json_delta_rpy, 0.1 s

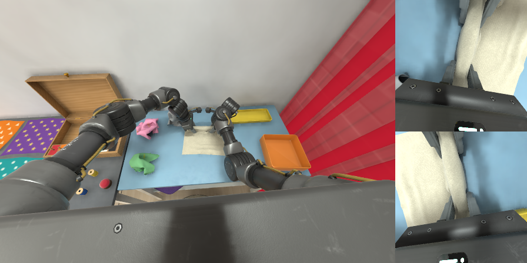R 562 -129 19, 3 35 -94, 100 -8 1, 26. L 572 -25 20, -2 -37 -93, -100 8 -2, 27. Base. Head -5 57. Camera 119 -6 688, 54 -5 -84, -9 -100 0

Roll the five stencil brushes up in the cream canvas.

{"right": {"position": {"x": -0.4, "y": 0.1, "z": 0.9}, "rotation": {"roll": -2.6, "pitch": -1.8, "yaw": -0.4}, "grip": 0.21}, "left": {"position": {"x": -1.6, "y": 0.1, "z": 1.1}, "rotation": {"roll": -0.3, "pitch": -2.4, "yaw": 0.0}, "grip": 0.22}}
